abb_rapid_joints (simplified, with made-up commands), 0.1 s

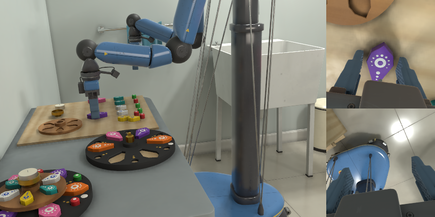R joints 20 -7 120 0 -114 -10, 362 -318 879, 0 0 -100, -17 -99 0, 94. L joints 10 11 90 0 -101 -1, 496 290 828, 0 0 -100, 15 -99 0, 54. Torso joints 710. Base. Camera 267 1516 1207, -1 -95 -30, -100 3 -6
T_ROB_R: MoveAbsJ [19.9,-6.7,120.2,-0.1,-113.6,-10.2], v10, fine, tool0;
T_ROB_R: g_MoveTo 94.0;
T_ROB_L: MoveAbsJ [10.1,10.8,90.5,0.1,-101.5,-1.2], v10, fine, tool0;
T_ROB_L: g_MoveTo 53.9;
Set_torso [710.4];
Set_base [0.0,0.0,0.0];

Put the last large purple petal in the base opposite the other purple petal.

T_ROB_L: g_MoveTo 35.4;
Set_base [-0.1,0.1,0.0];
